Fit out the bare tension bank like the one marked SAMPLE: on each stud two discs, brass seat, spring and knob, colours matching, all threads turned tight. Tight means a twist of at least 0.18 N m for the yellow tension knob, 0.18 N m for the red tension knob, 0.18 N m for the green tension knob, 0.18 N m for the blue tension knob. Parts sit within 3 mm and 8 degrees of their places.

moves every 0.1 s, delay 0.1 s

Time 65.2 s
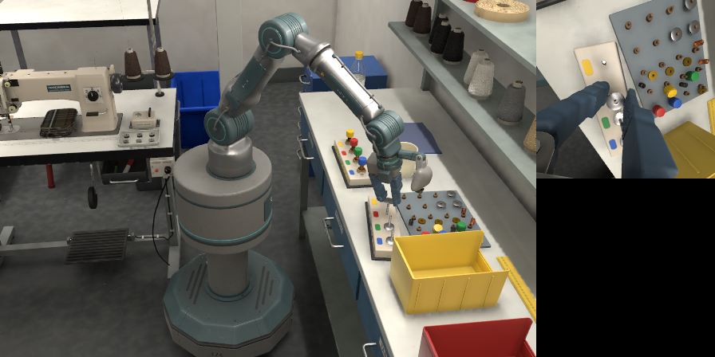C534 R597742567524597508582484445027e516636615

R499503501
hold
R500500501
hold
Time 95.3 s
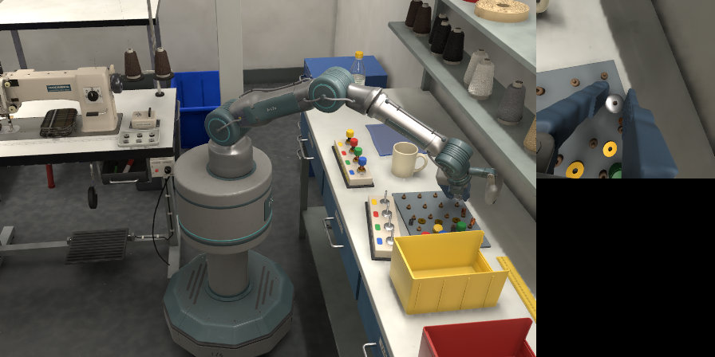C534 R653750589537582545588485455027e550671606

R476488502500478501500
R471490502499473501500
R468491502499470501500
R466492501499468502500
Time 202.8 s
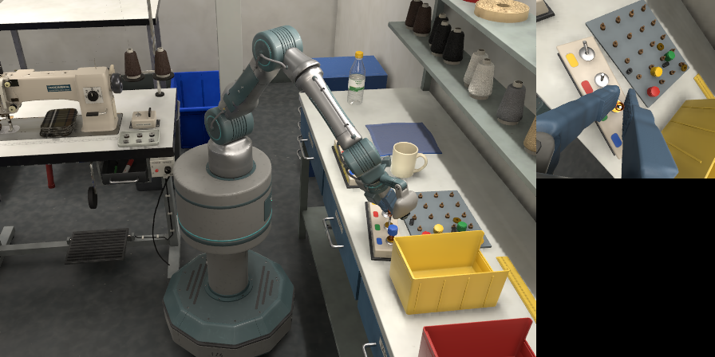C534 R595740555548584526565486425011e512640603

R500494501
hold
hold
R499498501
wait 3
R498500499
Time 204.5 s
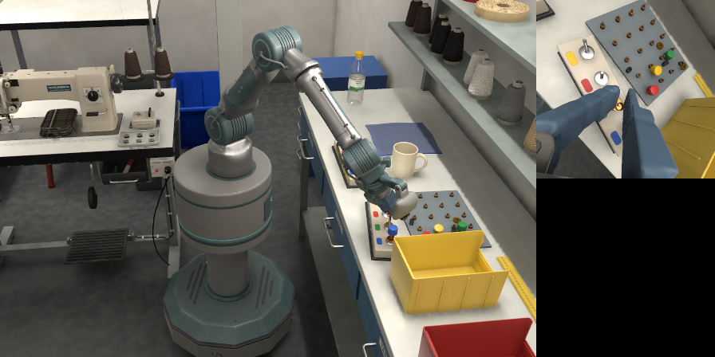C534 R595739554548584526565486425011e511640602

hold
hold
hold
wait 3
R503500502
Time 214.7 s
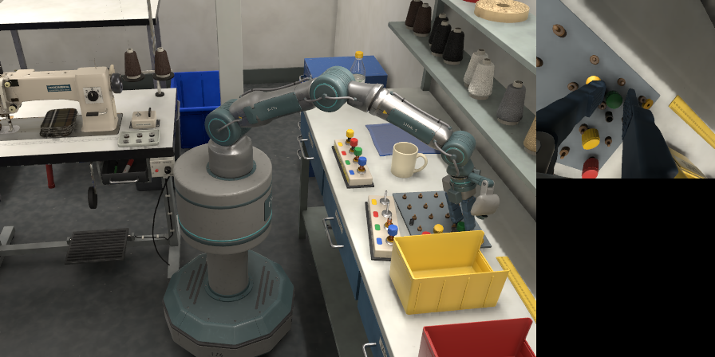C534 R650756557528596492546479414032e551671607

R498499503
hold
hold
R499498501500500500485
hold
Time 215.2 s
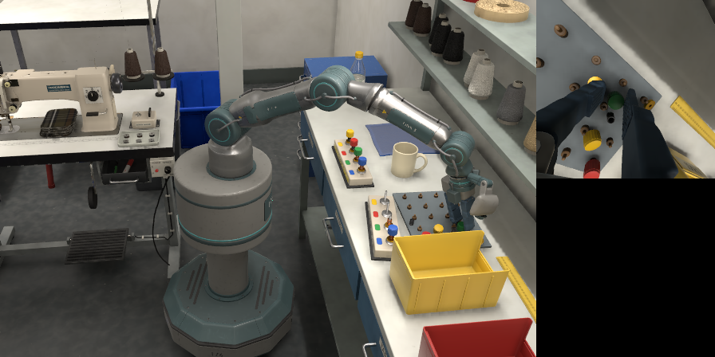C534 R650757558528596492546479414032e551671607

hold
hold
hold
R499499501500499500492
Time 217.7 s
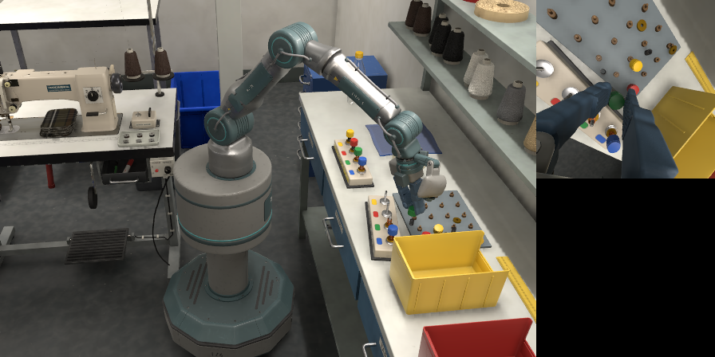C534 R606738552529595493552478417024e518638612

R475497498501499501500
R484498499
R490500500
R495500500
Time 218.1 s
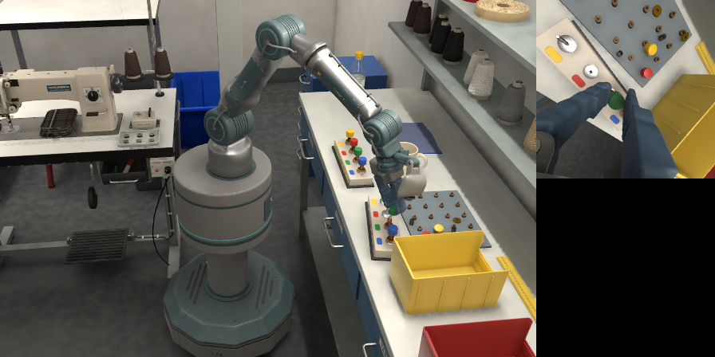C534 R596737551529596495553480418024e514635613

R498500501
R499500501
hold
hold
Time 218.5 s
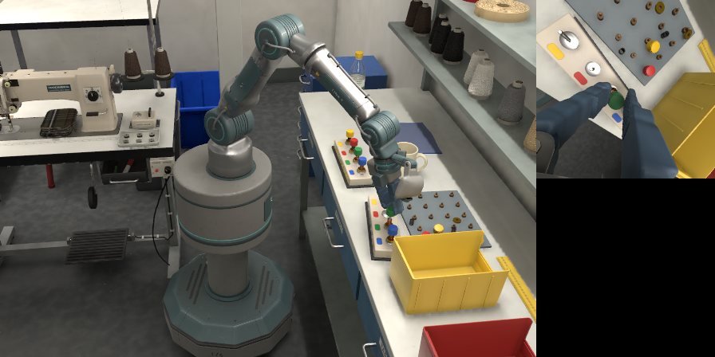C534 R595737551528596495553480418024e513636613

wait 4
R500501501
R500503501
R500505502
R499504502
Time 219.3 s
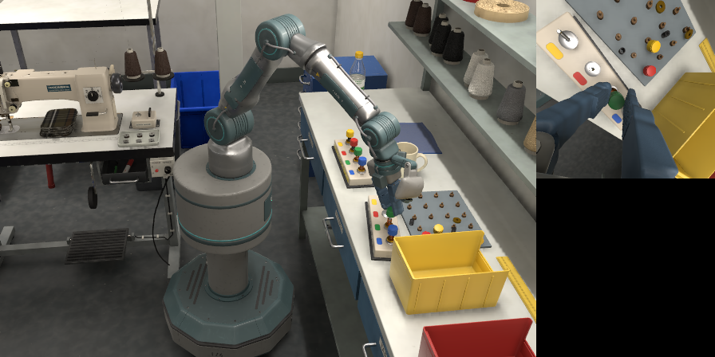C534 R596739551528596495553480418024e514636612

R499503501
hold
hold
hold
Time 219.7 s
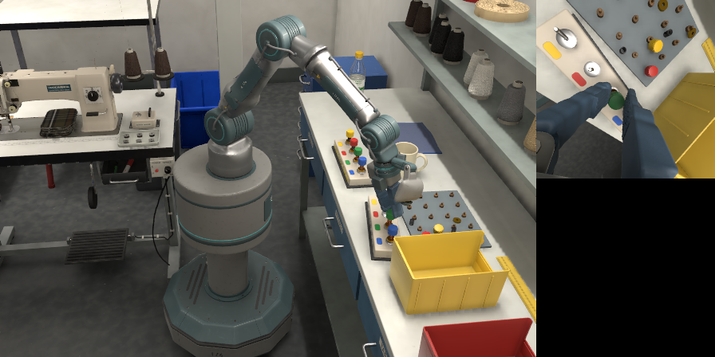C534 R596740551528596495553480418024e514636612

R499500501
R499503501
hold
hold
R500500501500500500512
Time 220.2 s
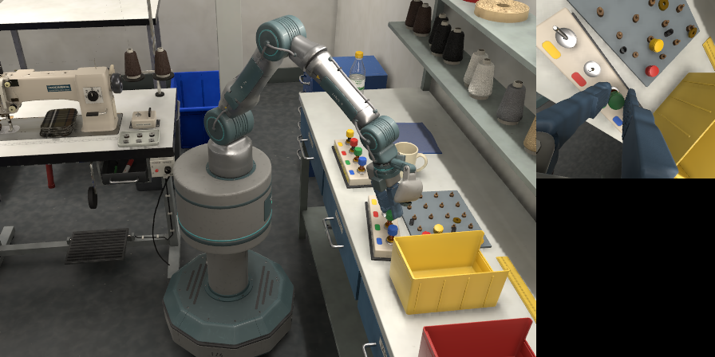C534 R596741551529596494553479418024e514636612

hold
hold
hold
R499499501500499500500
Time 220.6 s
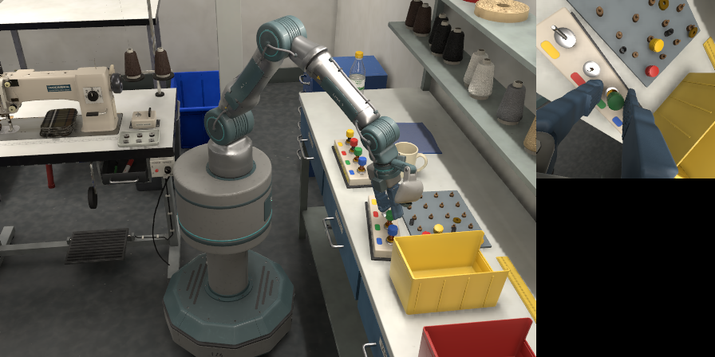C534 R596741551529596494553479418036e515636612

R500499500500498500500
R501499499500495501500
R501499500500487502500
R500500503500479503500
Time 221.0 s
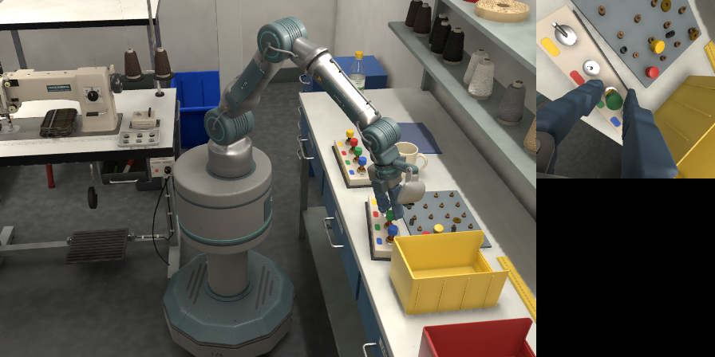C534 R596742551527596497561481423036e516638610

R500500505500470504500
R500501506499462506500
R499501506498458506500
R498501507498457506500
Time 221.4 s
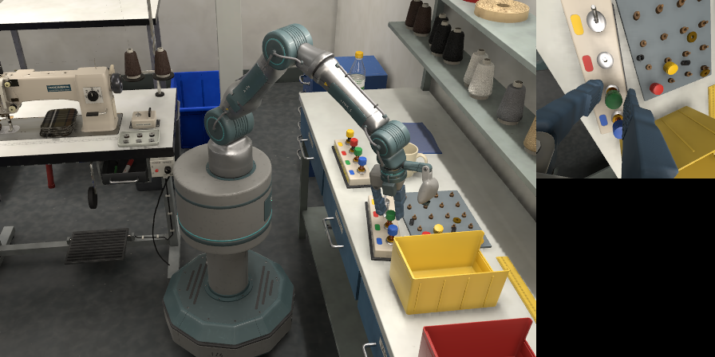C534 R597743552518598508592486464036e520642607

R498501506497457505500
R497501506496456505500
R496501505495456504500
R496501505494457503500
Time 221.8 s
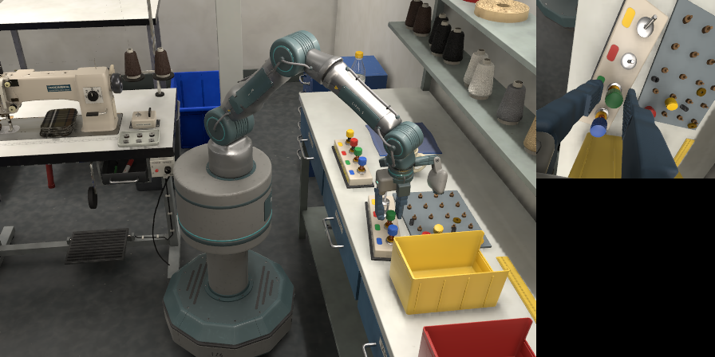C534 R596743554505599510596492527036e524645606

R496500504494458502500
R496500504494459501500
R497500503495465501500
R497500502496473500500
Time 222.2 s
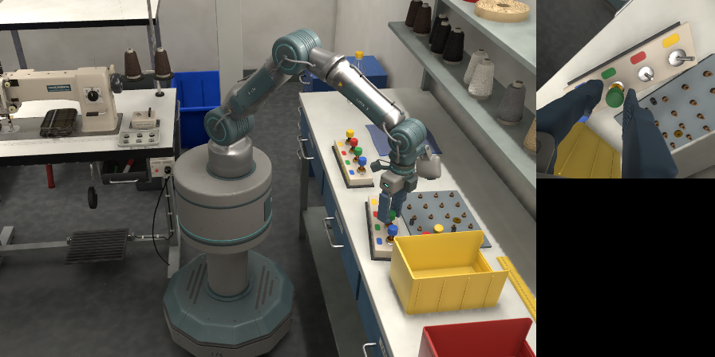C534 R594744556500600502566498575036e525644609

R497499500498484500500
R496499499499492500478
R498499498
R498499499500499500500
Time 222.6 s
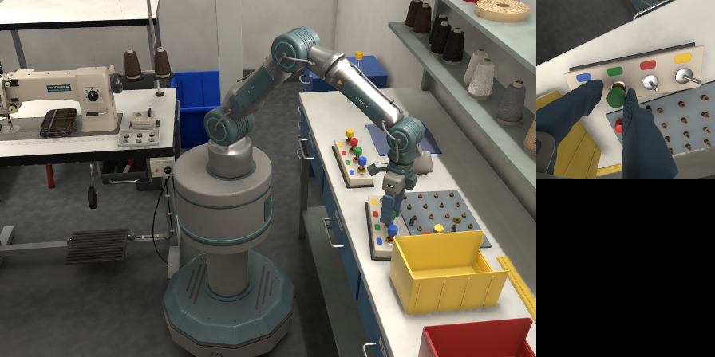C534 R593745555500600500552500585027e525643609

R499498501
hold
hold
R500498501499515500500
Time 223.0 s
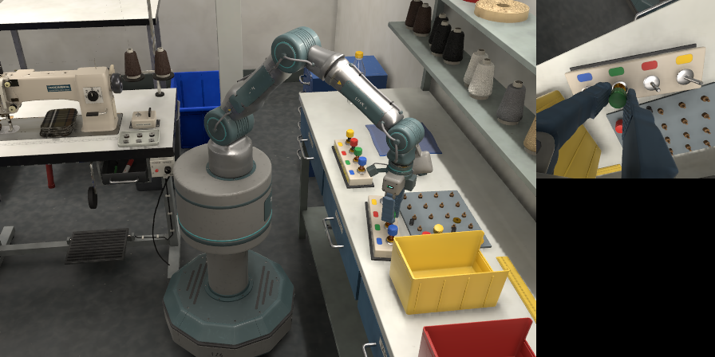C534 R593745555500600500552500585024e524643609

R501498499499532500500
R501498498499546500500
R501498497499553500500
R500498496499557500500
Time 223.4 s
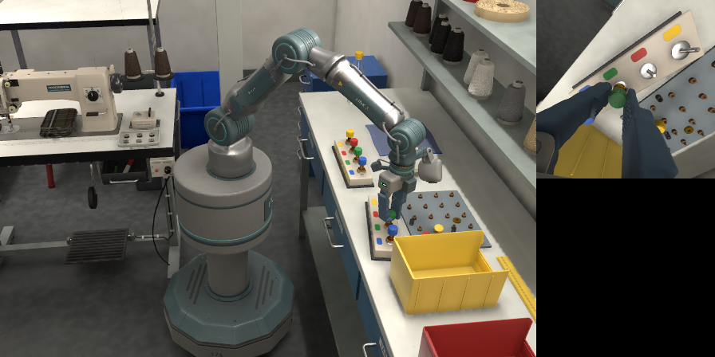C534 R594745554500600500591500542024e525644608

R499498496499558500500
R498498496499558500500
R497498496499558500500
R496498496499558500500
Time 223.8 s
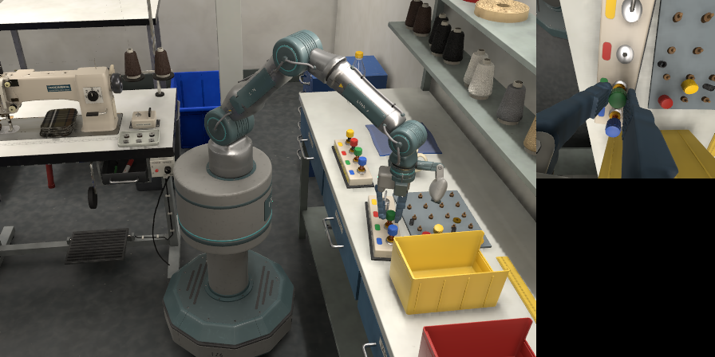C534 R594745551500600501592500460024e525645607

R495498497499558500500
R494498498499557500500
R494498499499557501500
R493498500499558501500
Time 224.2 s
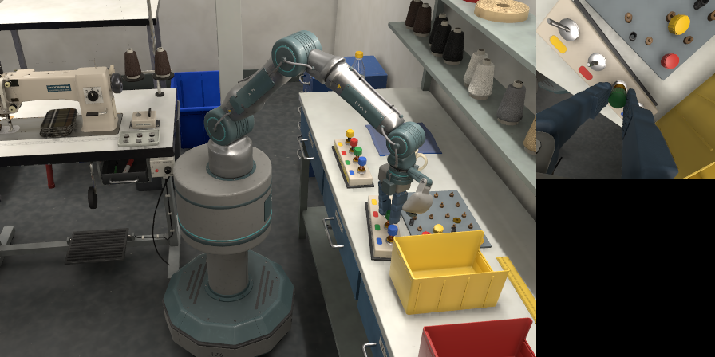C534 R593745550500600501532500405023e525645606

R493498501499556500510
R494498502499549500500
R495498502499539501500
R497498502500523501500
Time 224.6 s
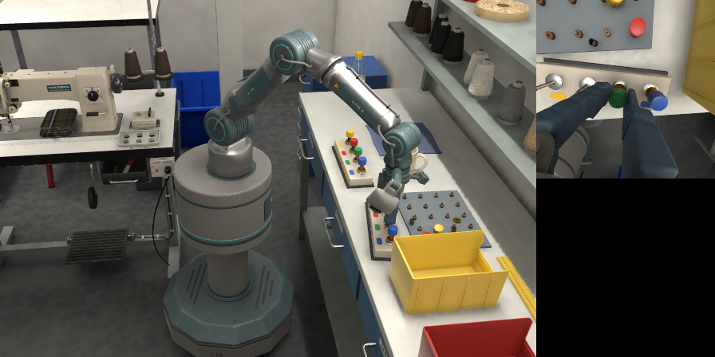C534 R590745550500600500462500408034e523644607

hold
R499499502500501500500
hold
hold
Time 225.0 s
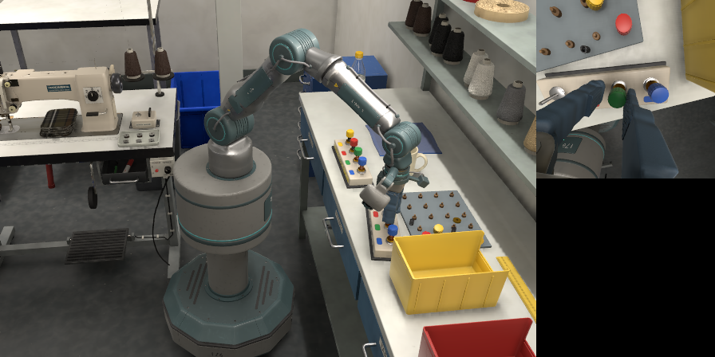C534 R590745550500600500455500411034e523644607

hold
R501499499500484500500
R502499497500466500500
R504499497500452500500
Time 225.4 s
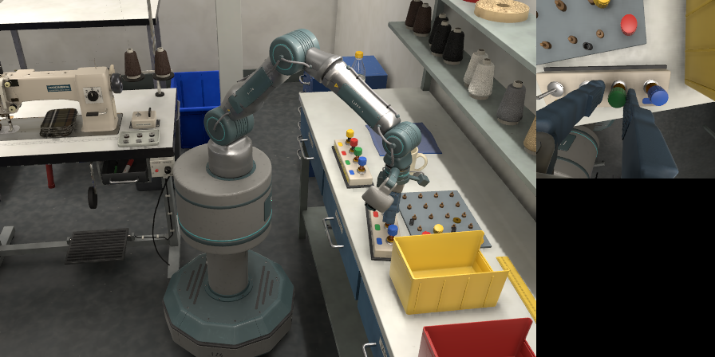C534 R591745549500600500477500403034e524644606

R506498500500445500500
R507498503500441500500
R507498504500440500500
R506498505500440500500
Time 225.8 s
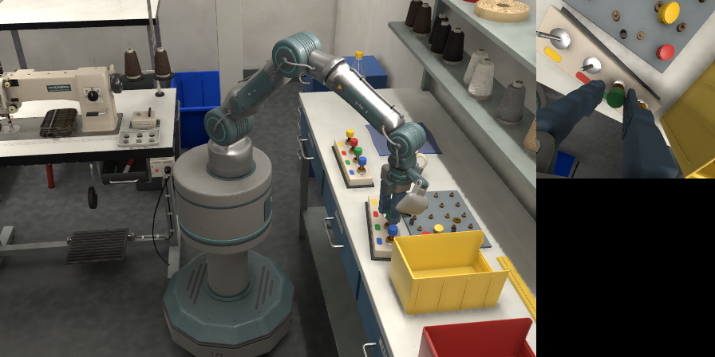C534 R594745549500600500556500417034e526646606

R504498507500440500500
R503499508500440500500
R502498509500440500500
R500498509501440500500
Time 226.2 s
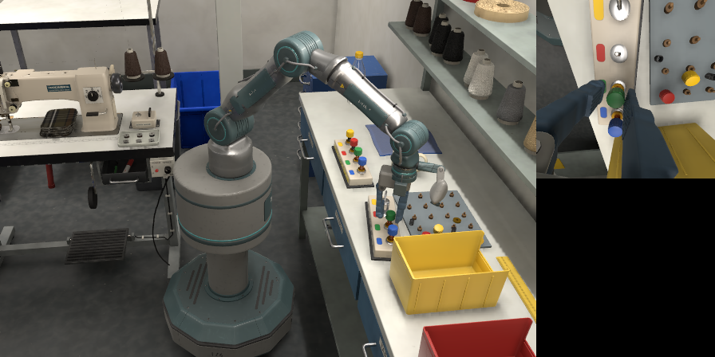C534 R596745552500600500600500490034e526645608

R497498509501440500500
R495499508501440500500
R495499508500440500500
R494499506500440500500
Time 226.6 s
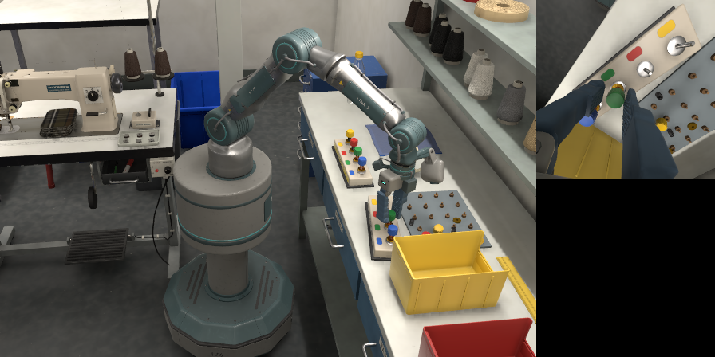C534 R594745555500600500571500570034e525643610

R492498505500439500500
R491498503501440501500
R491498502501440501500
R492499500500440501500
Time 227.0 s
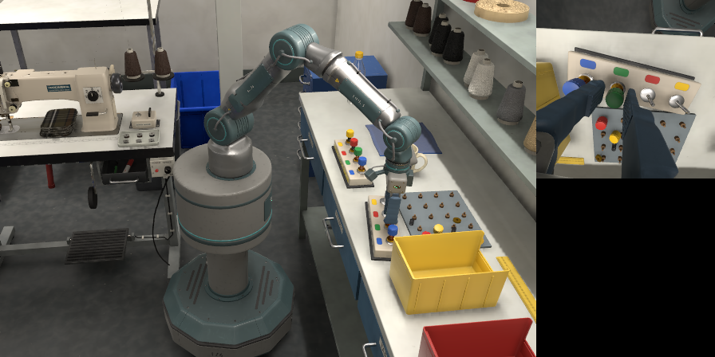C534 R591745556500600500492500600034e523642610

R491498498500440500500
R492498497500440500500
R494498495500440500500
R496499494500440501500
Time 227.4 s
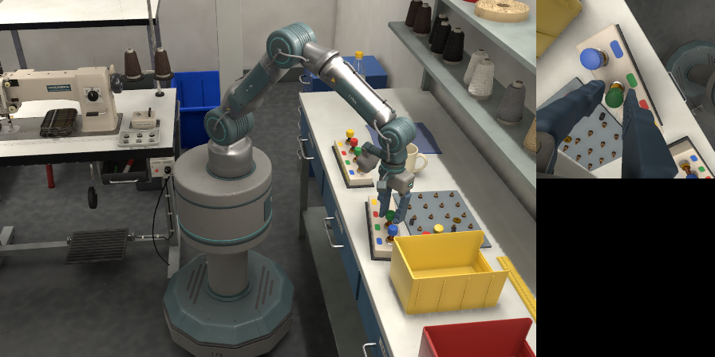C534 R588744555501600500418501557034e521641610

R497499493500440501500
R498499493500440500500
R499498494500441500481
R502498496500448501500
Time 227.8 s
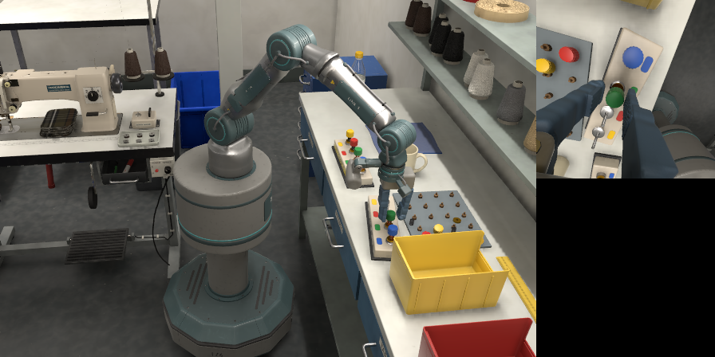C534 R588745551500600500403500474034e521642608

R504499498500458501500
R502499500500476500500
hold
hold
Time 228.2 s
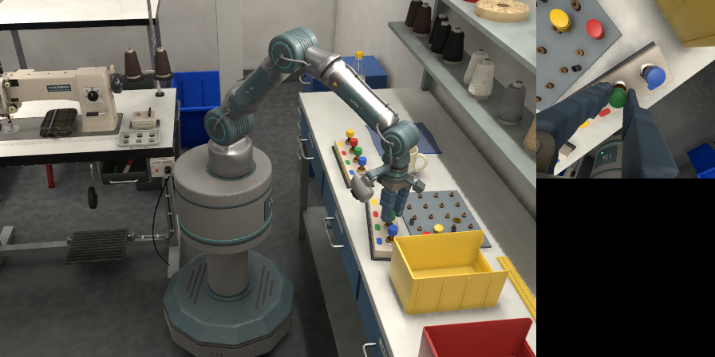C534 R589745551500600500421500439023e523643608

hold
R499499501500500500500
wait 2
R498499502500516500500
R497499504499533500500
R497499506499548500500
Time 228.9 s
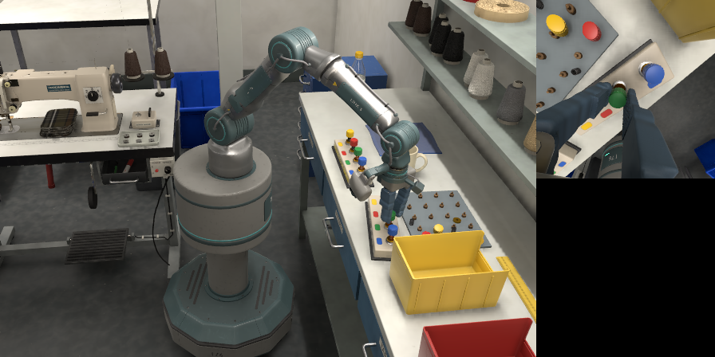C534 R589745551500600500409500458023e522643608

R498499507500556499500
R499499507500559499500
R500499507500560500500
R501499507500560500500
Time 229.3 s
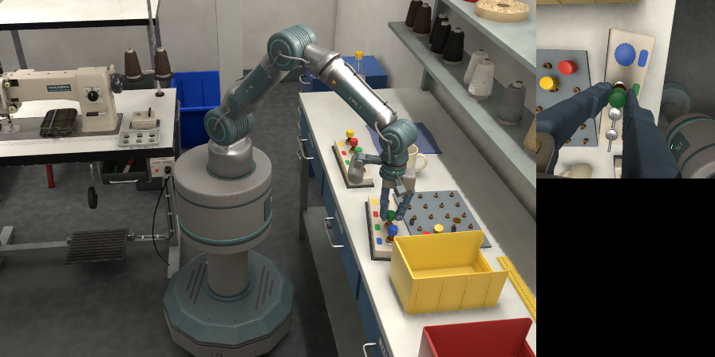C534 R589745554500600500408500540023e522642609

R502499506499560500500
R503499505499560500500
R504499504499560499500
R505499503499560499500
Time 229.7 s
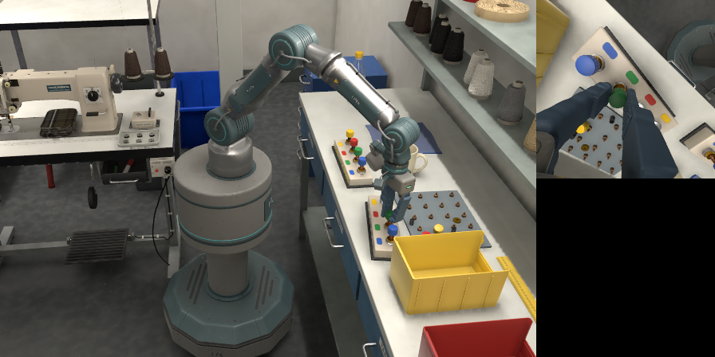C534 R591745555499600500471500596023e523642610

R505499501499560499500
R505499500499561499500
R504499499499561499500
R504499497499560499500
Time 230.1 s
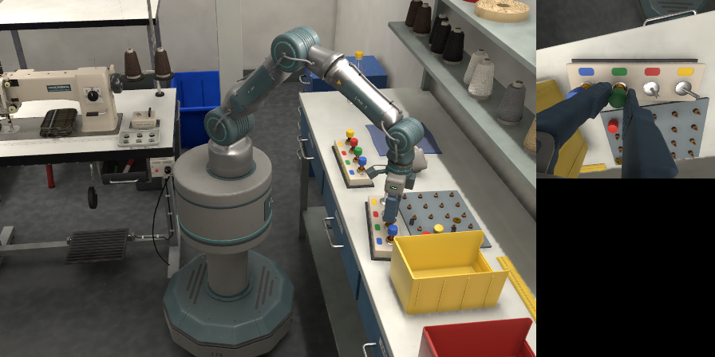C534 R593745555500600501556500583023e525643609

R503499496499560499500
R501499496499560500500
R500499495498560500500
R499499495498561500500
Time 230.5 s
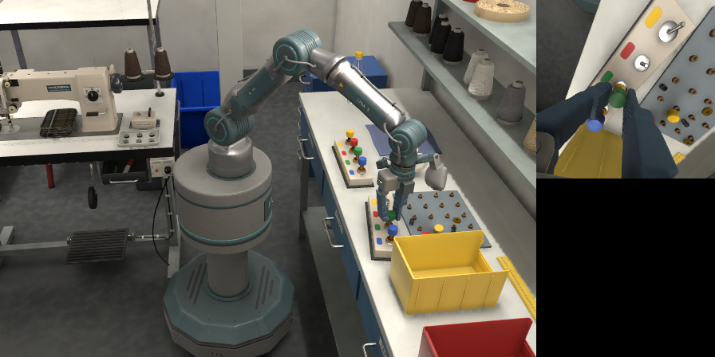C534 R595745553500600501599500511023e525645608

R498499495499561500500
R496499496499560500500
R495499496499560500500
R494499497499560501500
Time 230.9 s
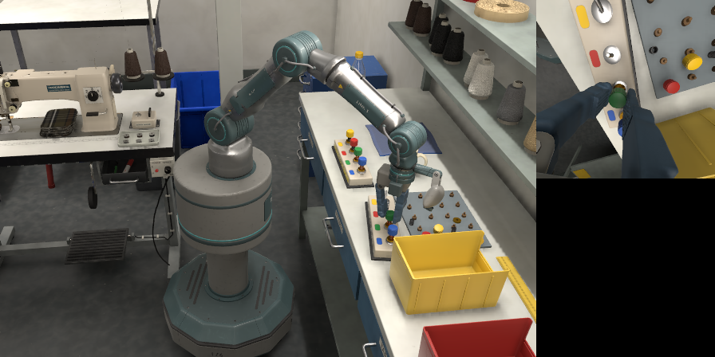C534 R594745550501600501572500430023e525645607

R493499498499560501500
R493499499499560501500
R493499500499559501510
R493499501499552501500
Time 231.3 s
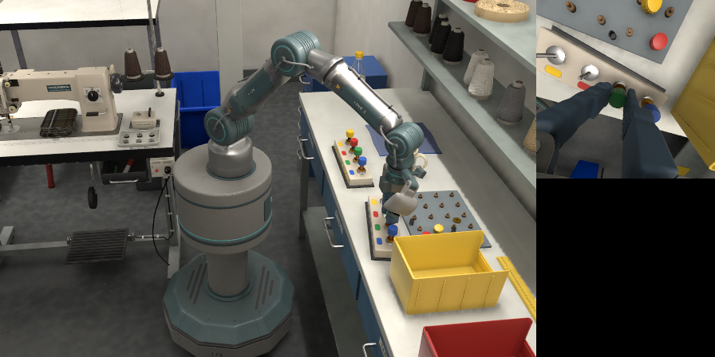C534 R591745550501600501493501400023e524644607

R494499502499541501500
R497499502499524501500
R499498502
hold
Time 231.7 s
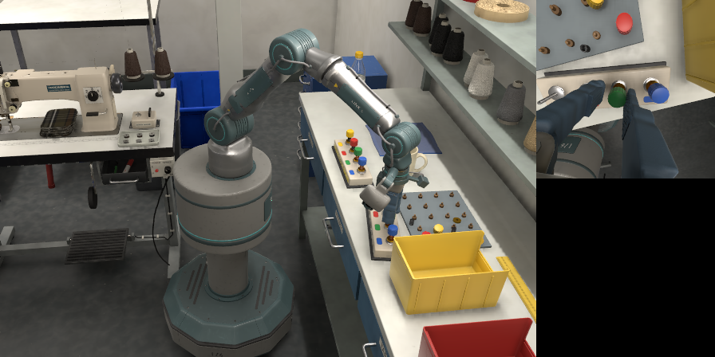C534 R590745550500600500455500411033e523644607

hold
hold
hold
R501498499500484500500
R502498497500467500500
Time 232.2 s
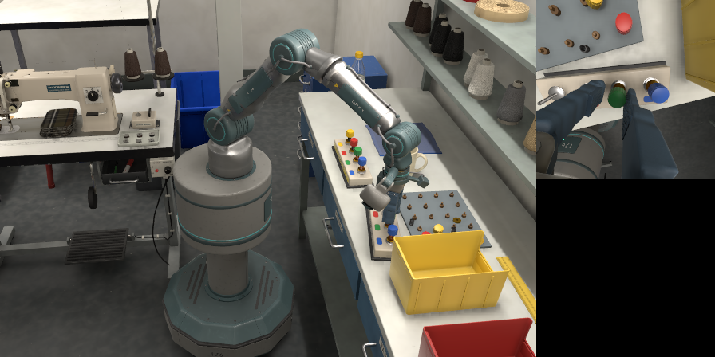C534 R590745550500600500463500407033e524644607

R504499498501453500500
R506499500501445500500
R507498502500440500500
R507498504500440499500
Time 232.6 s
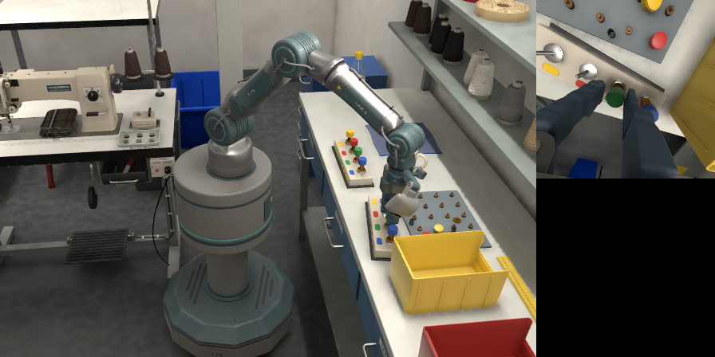C534 R593745549499600500537500407033e525646606

R506498506500440499500
R504498507500440500500
R503498508500440500500
R502499508500440500500
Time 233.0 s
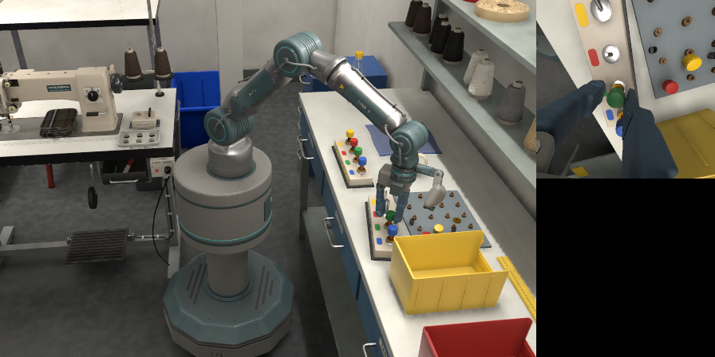C534 R595745551500600500595500469033e526646607

R500499509500440500500
R498498509501440500500
R496498508501440500500
R494499507500440500500
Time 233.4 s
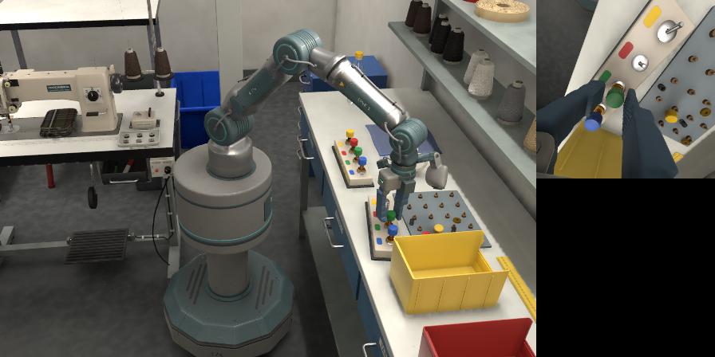C534 R595745555500600500585500553033e525644609

R493499507500440500500
R492498505500440501500
R492498503501440501500
R491499502501440501500
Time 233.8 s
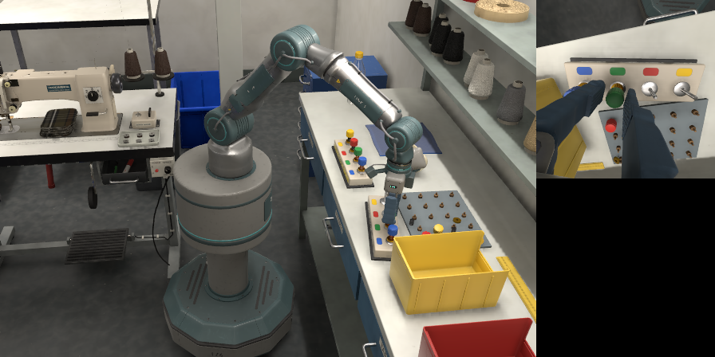C534 R592745556500600500514500599033e523642610

R491499500500440500500
R491498498500439500500
R492498497500439500500
R494498496500440501500
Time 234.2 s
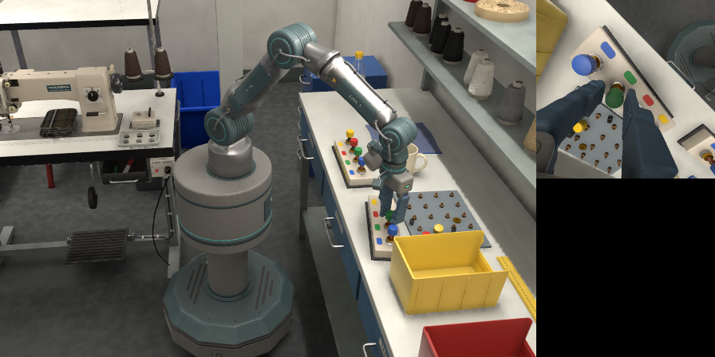C534 R589745555501600500432500573033e521641610

R496498494500440501500
R497499493500440501500
R498499493500440500500
R499498494500441500481
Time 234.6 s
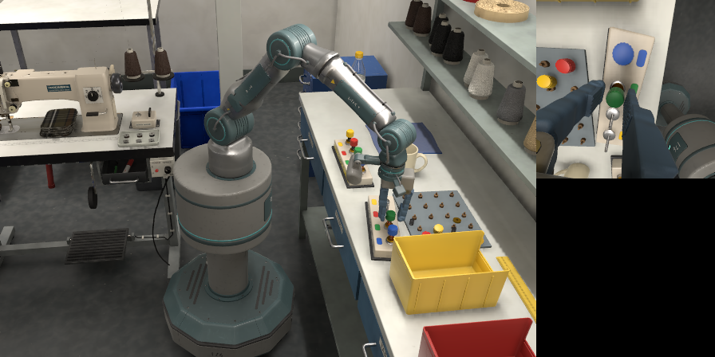C534 R588745552500600500400500495033e521642609

R502498495500448500500
R504499498500459500500
R500499500500476501500
hold
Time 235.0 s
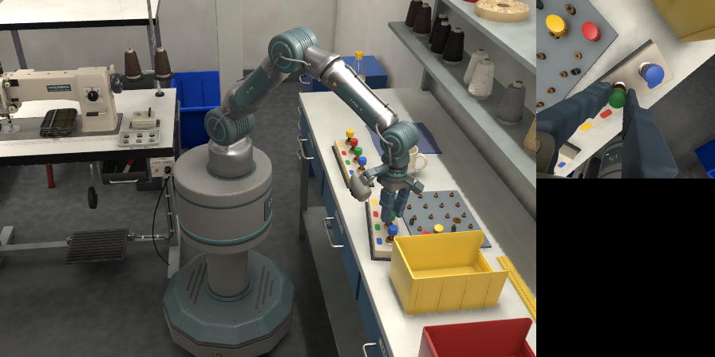C534 R589745551500600500420500440024e523643608

hold
hold
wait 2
R498499503500516500500
R497499504500533500500
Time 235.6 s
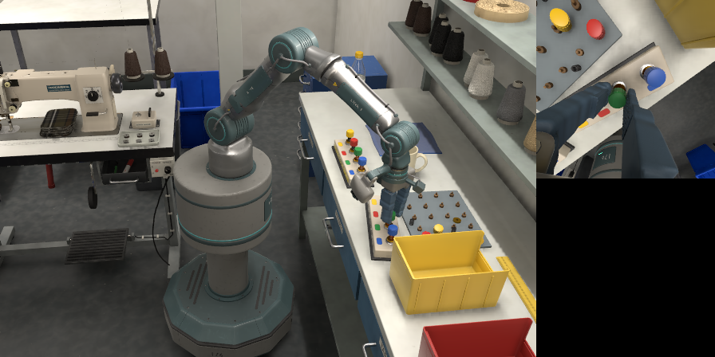C534 R589745551500600500420500440024e523643608

R497499506499548500500
R498499507499556500500
R499499508500559499500
R500499507500560499500
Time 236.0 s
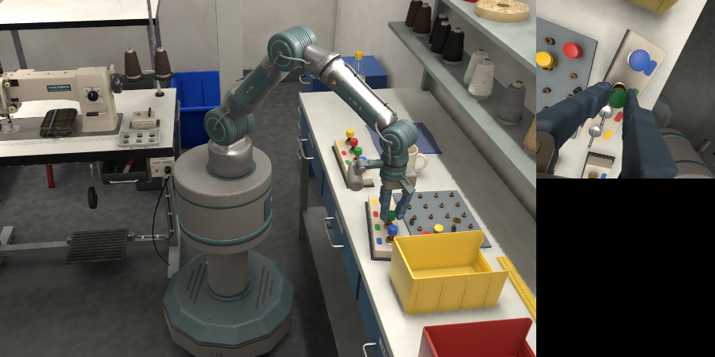C534 R589745553500600499400500508024e522642609

R502499507500560499500
R503499506500560499500
R504499505499560499500
R505499504499560499500
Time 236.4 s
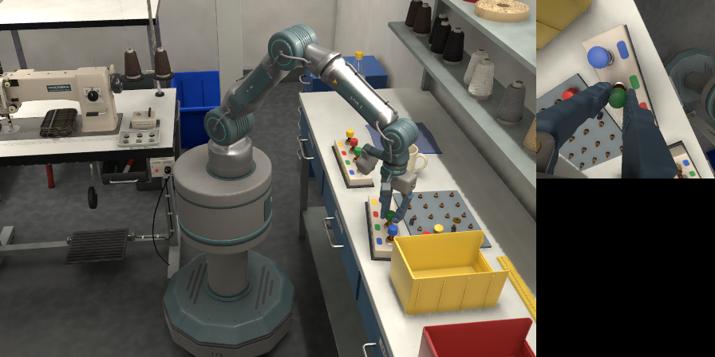C534 R590745555499600500442499582024e523642610

R505499502499560499500
R505499501499560499500
R505499500499561499500
R505499498498561499500
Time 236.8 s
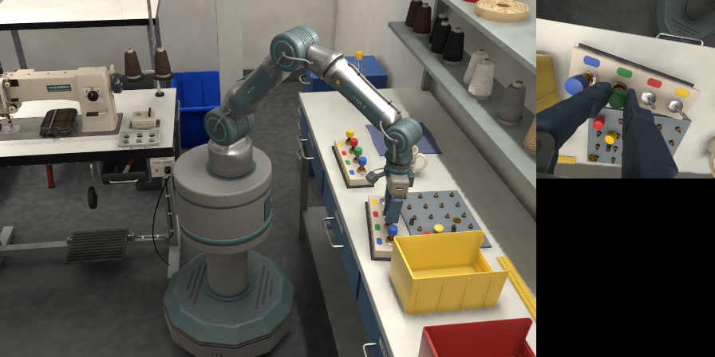C534 R592745555500600501525499597024e524643609

R504499497498560500500
R503498496499560500500
R501498495499560500500
R500498495499560500500
